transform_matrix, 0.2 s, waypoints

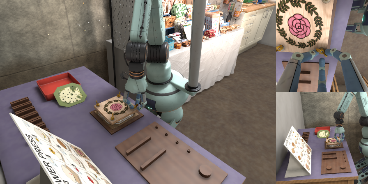R 263 164 67, 0 0 -100, -89 45 0, 20, tips 0 -18 147, 16 9 147, -16 9 146. Base. Camera 690 650 560, -56 -62 -54, -75 66 1
matrix: -0.447 -0.894 0.003 0.263 -0.894 0.447 -0.002 0.164 0.001 -0.004 -1.000 0.067; gripper: 0.020; thumb: 0.000 -0.018 0.147; index: 0.016 0.009 0.147; middle: -0.016 0.009 0.146
base: 0.000 0.000 0.000

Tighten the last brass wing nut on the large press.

matrix: -0.537 -0.844 0.003 0.264 -0.844 0.537 -0.003 0.166 0.001 -0.004 -1.000 0.067; gripper: 0.019; index: 0.015 0.009 0.147; middle: -0.015 0.009 0.147
base: -0.001 0.000 0.000
